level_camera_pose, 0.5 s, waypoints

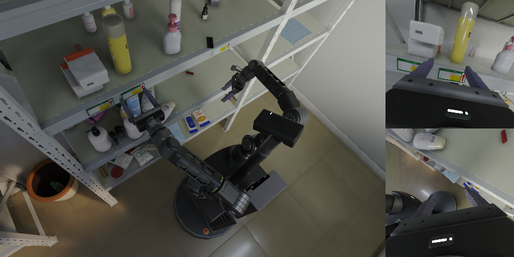R 308 1122 827, -46 89 -8, 13 15 98, 88. L -154 783 539, -58 -3 81, 82 0 58, 92. Camera 2312, 9 88 46, 99 -10 0
R577780457454589492513515598088 L461696385442497581582500558092

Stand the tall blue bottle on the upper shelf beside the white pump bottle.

L459723390439496579579500561092
